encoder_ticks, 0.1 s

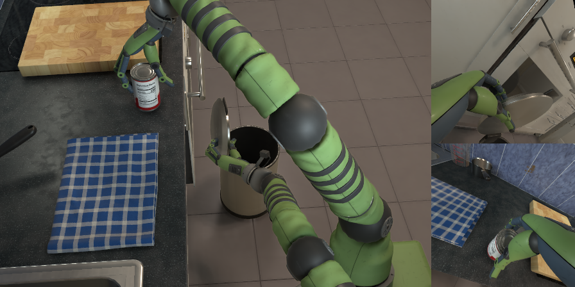R joints -41 37 -113 69 -128 -89 132, 532 -497 874, -16 10 -98, 98 -10 -16, 81, tips 16 2 145, 23 98 144, 5 99 145. L joints -65 103 21 45 31 -47 25, 358 -677 436, 9 -96 -26, -99 -7 -10, 43, tips 15 -11 147, 24 -69 144, 6 -69 144. Torso joints 14. Camera 427 351 1624, -2 -65 -76, -100 7 -2
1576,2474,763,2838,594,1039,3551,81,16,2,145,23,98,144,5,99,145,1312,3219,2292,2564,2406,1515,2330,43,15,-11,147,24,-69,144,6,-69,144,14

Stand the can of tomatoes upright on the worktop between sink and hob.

1576,2477,764,2846,595,1044,3548,66,15,16,145,20,64,140,7,78,141,1315,3215,2291,2571,2398,1521,2336,28,15,-18,148,23,-61,142,6,-65,143,14
